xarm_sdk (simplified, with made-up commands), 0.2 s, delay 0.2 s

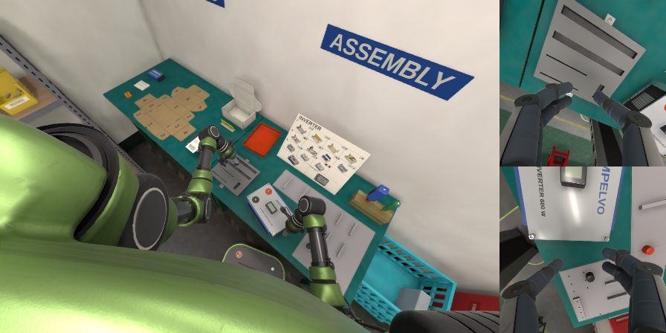R 326 -98 125, 12 -6 -99, 88 -45 14, 57, tips 0 -38 145, 12 37 147, -12 36 147. L 517 307 149, 0 -1 -100, 5 -100 1, 30, tips 0 24 146, 12 -23 146, -12 -23 146. Base. Camera 94 24 1015, 45 18 -87, 36 -93 0
right.set_servo_cartesian([325.7, -98.4, 125.2, 172.2, 0.0, 63.3])
right.set_gripper_position(385)
right.move_thumb(0.0, -37.7, 145.2)
right.move_index(11.5, 36.6, 146.8)
right.move_middle(-11.5, 36.4, 146.7)
left.set_servo_cartesian([516.6, 306.6, 149.0, 179.6, 0.2, 3.1])
left.set_gripper_position(203)
left.move_thumb(0.0, 24.5, 145.9)
left.move_index(11.5, -22.8, 146.5)
left.move_middle(-11.5, -22.7, 146.4)
base.move(0.0, 0.0, 0.0)

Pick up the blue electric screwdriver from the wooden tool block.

right.set_servo_cartesian([401.3, -178.0, 158.3, 172.1, -2.0, 42.4])
right.set_gripper_position(388)
right.move_thumb(0.0, -38.1, 145.2)
right.move_index(11.5, 36.9, 146.7)
right.move_middle(-11.5, 36.8, 146.6)
left.set_servo_cartesian([516.8, 306.7, 148.9, 179.6, 0.2, 3.1])
left.set_gripper_position(205)
left.move_thumb(0.0, 24.8, 145.4)
left.move_index(11.5, -23.2, 146.6)
left.move_middle(-11.5, -23.1, 146.5)
